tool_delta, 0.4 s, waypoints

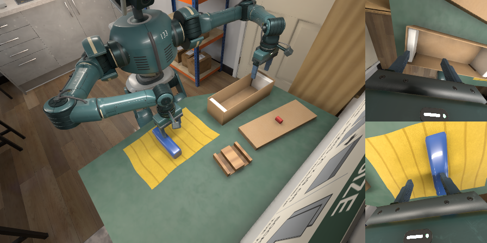R -104 622 434, 0 100 -1, -78 0 -63, 69. L 321 552 697, 1 100 0, -82 1 -57, 80. Base. Camera 700, -7 79 61, 100 9 0

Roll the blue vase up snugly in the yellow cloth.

R502350538500500500461 L501635486499499500499 B500500500
